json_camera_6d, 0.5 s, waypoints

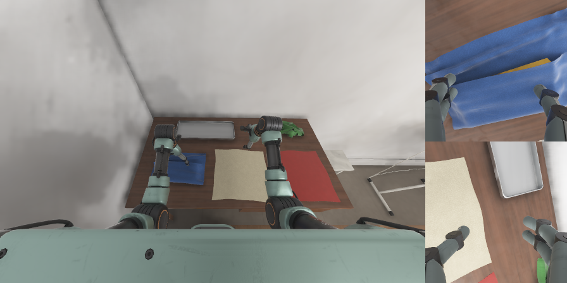R 188 -16 789, -17 22 96, 22 -94 25, 79, tips 0 -49 146, 12 47 147, -12 47 147. L -196 99 775, -1 57 82, 92 33 -21, 117, tips 0 66 147, 12 -68 148, -12 -67 148. Base. Head 0 55. Camera 1561, 2 -57 -82
{"right": {"position": [0.188, -0.016, 0.789], "rotation": [-0.961, -0.255, -0.111, 0.221, -0.943, 0.249], "gripper": 0.079, "thumb": [0.000, -0.049, 0.146], "index": [0.012, 0.047, 0.147], "middle": [-0.012, 0.047, 0.147]}, "left": {"position": [-0.196, 0.099, 0.775], "rotation": [0.391, -0.752, 0.530, 0.920, 0.328, -0.213], "gripper": 0.117, "thumb": [0.000, 0.066, 0.147], "index": [0.012, -0.068, 0.148], "middle": [-0.012, -0.067, 0.148]}, "base": [0.000, 0.000, 0.000], "head": [0.001, 0.959]}

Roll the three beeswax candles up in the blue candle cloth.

{"right": {"position": [0.188, -0.016, 0.789], "rotation": [-0.961, -0.255, -0.111, 0.221, -0.943, 0.249], "gripper": 0.080, "thumb": [0.000, -0.049, 0.146], "index": [0.012, 0.048, 0.146], "middle": [-0.012, 0.048, 0.147]}, "left": {"position": [-0.195, 0.100, 0.773], "rotation": [0.673, -0.600, 0.432, 0.739, 0.557, -0.378], "gripper": 0.110, "thumb": [0.000, 0.065, 0.146], "index": [0.012, -0.063, 0.147], "middle": [-0.012, -0.062, 0.147]}, "base": [0.000, 0.000, 0.000], "head": [0.002, 0.959]}
